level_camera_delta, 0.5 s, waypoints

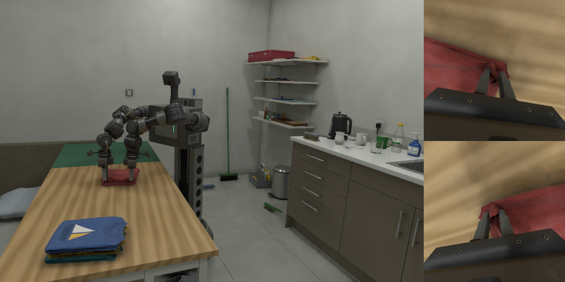R -570 554 1489, 1 100 -6, -14 6 99, 21. L -431 555 1508, -8 100 2, 24 4 -97, 21. Base. Camera 592, 1 21 98, 100 -4 0

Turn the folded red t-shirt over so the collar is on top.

R501497483490500499527 L504497484484499496527 B500500500
